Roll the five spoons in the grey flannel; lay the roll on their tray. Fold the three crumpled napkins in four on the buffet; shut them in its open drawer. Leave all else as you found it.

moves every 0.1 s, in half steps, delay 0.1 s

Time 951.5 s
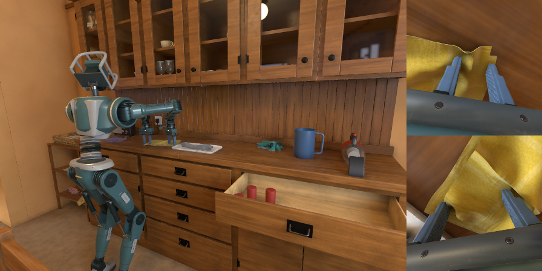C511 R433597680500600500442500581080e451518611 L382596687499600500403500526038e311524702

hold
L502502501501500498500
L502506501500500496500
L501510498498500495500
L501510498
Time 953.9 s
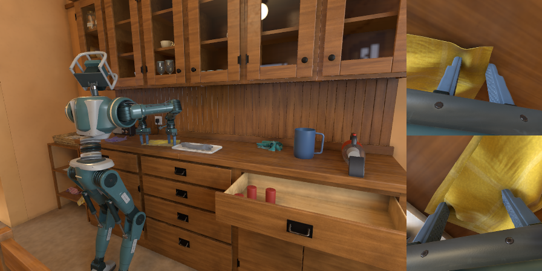C511 R433597680500600500442500581080e451518611 L376597689503600499403503526037e303524704

hold
hold
L496504503499500502504
L496496503
L497484501501500503500
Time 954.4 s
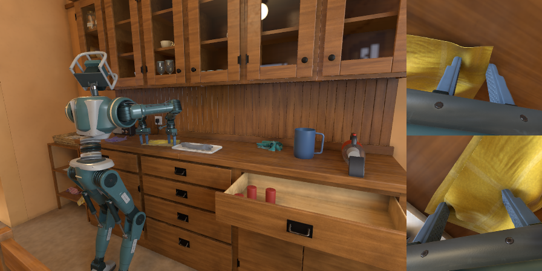C511 R433597680500600500442500581080e451518611 L375597689502600499403502526041e302524704

L500474500501498503508
L502472501501498503500
L504474504
L512484515499498502500
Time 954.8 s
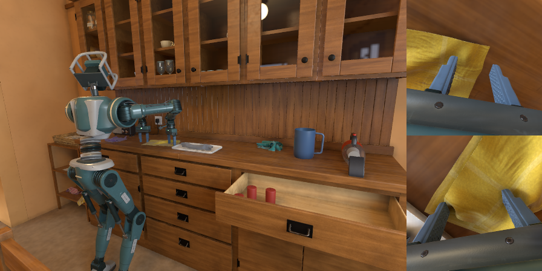C511 R433597680500600500442500581080e451518611 L375592690500600500403500525049e303522704

L521494526
L529500535499498502500
L533500541500496500500
L537498543
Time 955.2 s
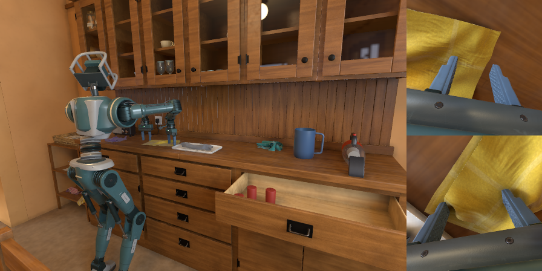C511 R433597680500600500442500581080e451518611 L380590696499600499403499523049e306522704

L537498543500496500500e532498489
L534498539
L529498535503498499500
L521504524501498498500
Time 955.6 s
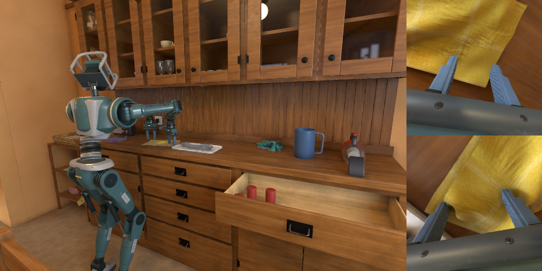C511 R433597680500600500442500581080e451518611 L387590704499600499402499521049e313522701

L514512516500498500500
L506518510
L504520506
L503522504
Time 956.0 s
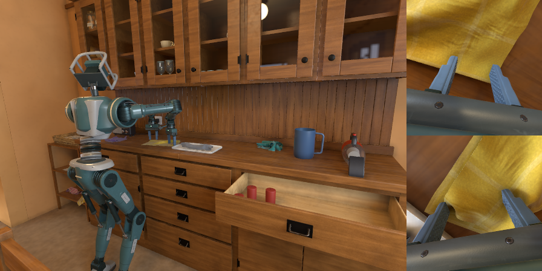C511 R433597680500600500442500581080e451518611 L390592708499600499402499520049e317524700

R503502499 L503522504
L503518504
L503514504
L502508501
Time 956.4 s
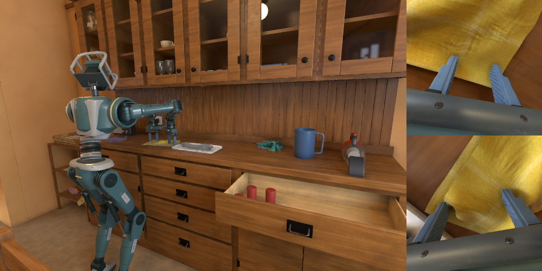C511 R433597680500600500442500581080e451518611 L390597708499600500402499520049e318527699

L500504500
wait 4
L500504500
L500506500
hold
hold
L497508501
L496508503
L496506504
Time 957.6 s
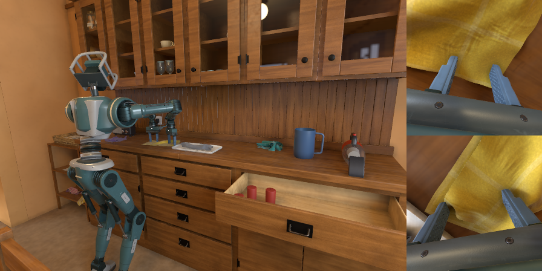C511 R433597680500600500442500581080e452518611 L390597708499600500402499520049e318527699

L492506507
L489508508
L488508510
L488508510
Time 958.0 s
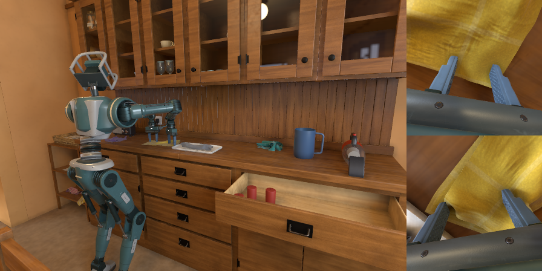C511 R433597680500600500442500582080e452518611 L389597710499600500402499520049e317527700

L488506510
L488506510
L490508511
L491508509
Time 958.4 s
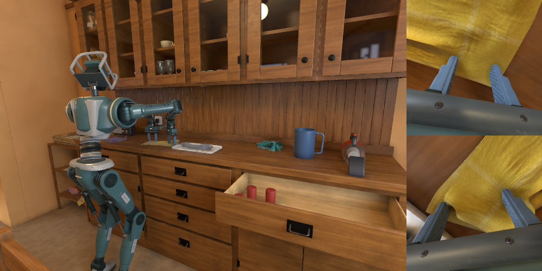C511 R433597680500600500442500581080e452518611 L387597711499600500402499520049e315527700

L492506507
L494506508
hold
hold
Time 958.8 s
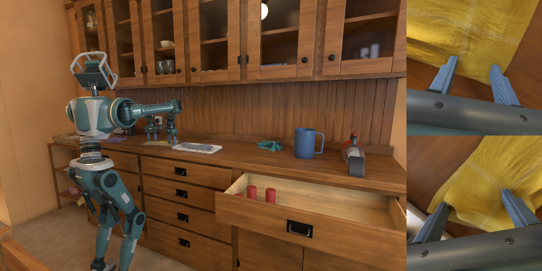C511 R433597680500600500442500581080e452518611 L386597712499600500402499520049e314527701

L496508503
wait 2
R500502500501500503500
R500500500504500504500
R502502501507500504500
hold
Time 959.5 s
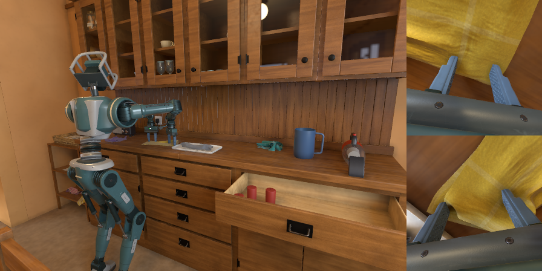C511 R433597680499600502442498582080e452518610 L386597712499600500402499520049e314527701

hold
R499504502
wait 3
R500502500
hold
hold
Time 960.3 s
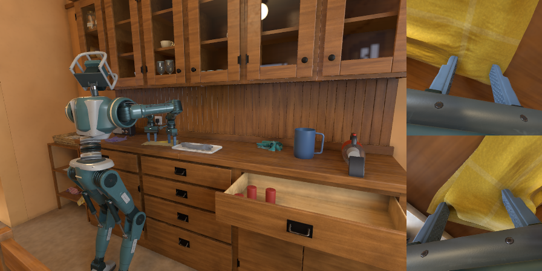C511 R433597680498600503442496581080e453518609 L386597712499600500402499520049e314527701

hold
L496508504
L495508506
L494508508
L491508509
L490508511
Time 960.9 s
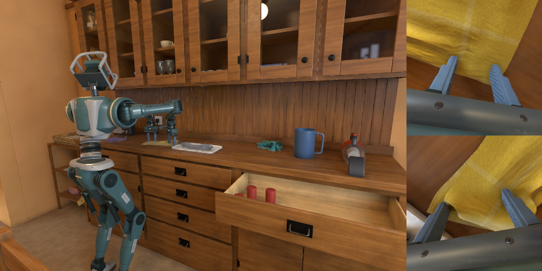C511 R433597680498600504442496581080e453518609 L386597713499600500402499520049e313527701

L489508512
L489508512
L488508510
L488508510
